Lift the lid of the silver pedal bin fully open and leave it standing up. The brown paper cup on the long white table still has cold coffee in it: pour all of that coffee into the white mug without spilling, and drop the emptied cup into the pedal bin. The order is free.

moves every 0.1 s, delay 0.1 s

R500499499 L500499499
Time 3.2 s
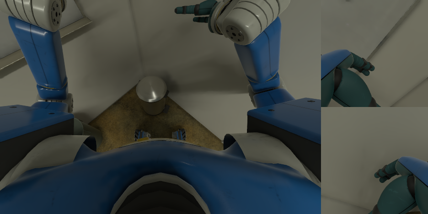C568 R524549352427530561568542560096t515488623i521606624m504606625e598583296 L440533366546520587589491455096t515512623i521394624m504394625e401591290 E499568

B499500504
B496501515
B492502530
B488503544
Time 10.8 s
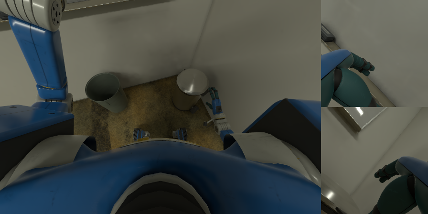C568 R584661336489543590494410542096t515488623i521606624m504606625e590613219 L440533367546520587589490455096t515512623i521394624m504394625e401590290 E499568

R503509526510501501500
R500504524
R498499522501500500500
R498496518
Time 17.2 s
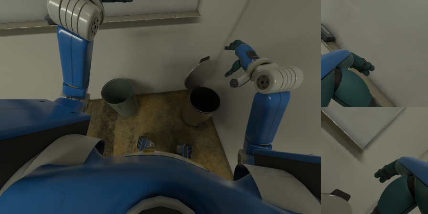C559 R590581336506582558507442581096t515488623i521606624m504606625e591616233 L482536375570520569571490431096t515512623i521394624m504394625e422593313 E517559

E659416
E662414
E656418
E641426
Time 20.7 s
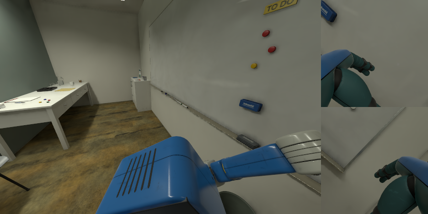C522 R630594177556582515578442523096t515488623i521606624m504606625e536631138 L628549291589520460461490409096t515512623i521394624m504394625e550607325 E586522

R499476500e501477501 L498476500e500477500
R499476500e501477501 L499476500e500478500
R499477500e500478500 L499477499e499478500
R499480499e497478501 L499480499e497480500
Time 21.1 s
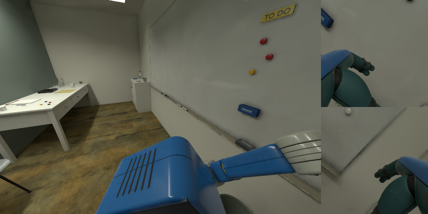C522 R630594177556582515578442523096t515488623i521606624m504606625e536630138 L628549292589520460461491409096t515512623i521394624m504394625e550606325 E586522

R499484499e495481501 L499484500e495484500
R499490500e497488501 L499490500e496490500
hold
hold
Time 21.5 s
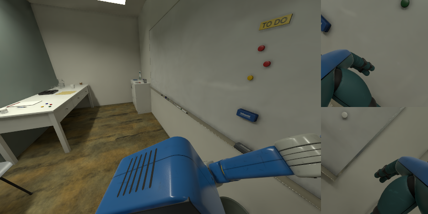C522 R630596177556581515578442523096t515488623i521606624m504606625e534632139 L628551291589520460461490409096t515512623i521394624m504394625e549609325 E586522

L499498500
hold
hold
B500501502
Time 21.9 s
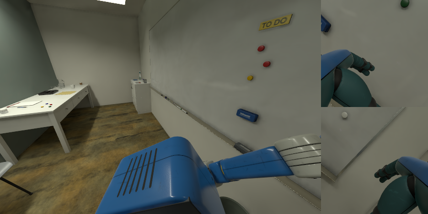C522 R630596177556582515578442523096t515488623i521606624m504606625e534631139 L628551291589520460461490409096t515512623i521394624m504394625e549608325 E586522

B501503506
B502506513
B502509520
B503513528
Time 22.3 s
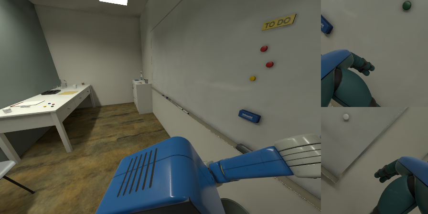C522 R630596177556581516578442522096t515488623i521606624m504606625e535632140 L628551292589520460461491408096t515512623i521394624m504394625e548608327 E586522

B504516535
B505519542
B505522548
B506525554
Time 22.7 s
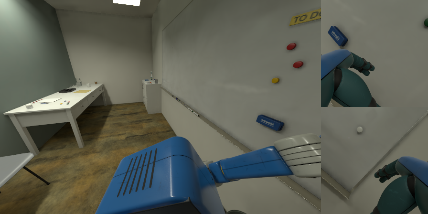C522 R630596177556582516578442523096t515488623i521606624m504606625e534631139 L628551292589520460461491408096t515512623i521394624m504394625e548608326 E586522

B506528560
B507531566
B507532570
B507535575
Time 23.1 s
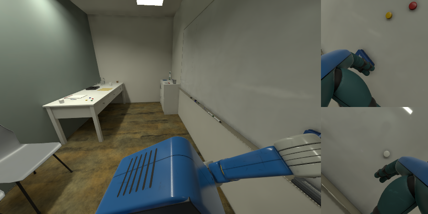C522 R630596177556582515578442523096t515488623i521606624m504606625e534631139 L628551292589520460461491409096t515512623i521394624m504394625e548608326 E586522

B507537578
R498498501 B508538581
B508539584
B508539585
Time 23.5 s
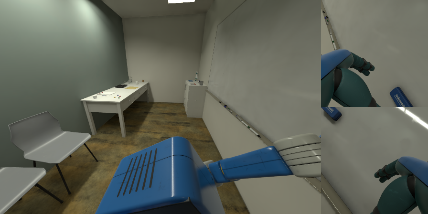C522 R630596177556582515578442523096t515488623i521606624m504606625e537631143 L628551292589520460461491409096t515512623i521394624m504394625e545608330 E586522

B508540586
R498497501500500500500 B508540586
B508540586
B508540586
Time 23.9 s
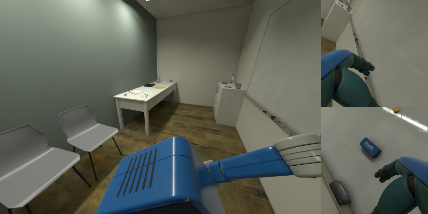C522 R630596177556582515579442523096t515488623i521606624m504606625e537631142 L628551292589520460461491409096t515512623i521394624m504394625e545608330 E586522

R498498500 B508540585
B508539582
B507536578
B507535577
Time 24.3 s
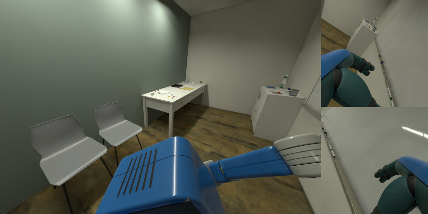C522 R630596177555582515579442523096t515488623i521606624m504606625e537631142 L628551291589520460461490409096t515512623i521394624m504394625e545608329 E586522

B507533572
B507531567
B506529562
B506526556
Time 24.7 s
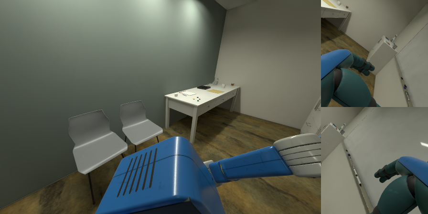C522 R630596177556582515579442523096t515488623i521606624m504606625e536631141 L628551291589520459461490409096t515512623i521394624m504394625e546608328 E586522

B505524551
B505520544
B504517538
B504514531
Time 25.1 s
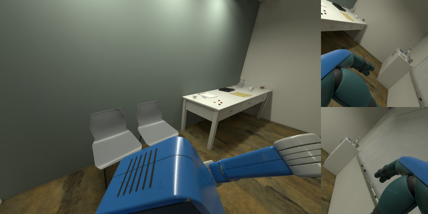C522 R630596177556582515579442523096t515488623i521606624m504606625e534631138 L628551291589520459461490409096t515512623i521394624m504394625e549608325 E586522

B503511523
B502508516
B501504509
hold
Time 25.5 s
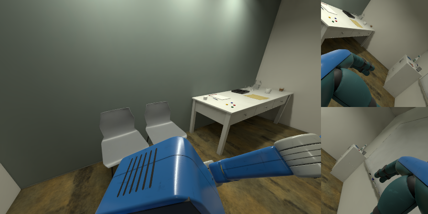C522 R630596177556582515579442523096t515488623i521606624m504606625e534631138 L628551291589520459461490409096t515512623i521394624m504394625e548608325 E586522

hold
hold
hold
hold
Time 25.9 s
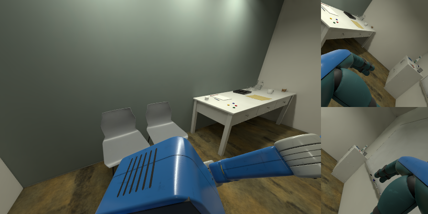C522 R630596177556582515579442523096t515488623i521606624m504606625e534631139 L628551291589520460461491409096t515512623i521394624m504394625e549608325 E586522

hold
E495501
E477503
E451506
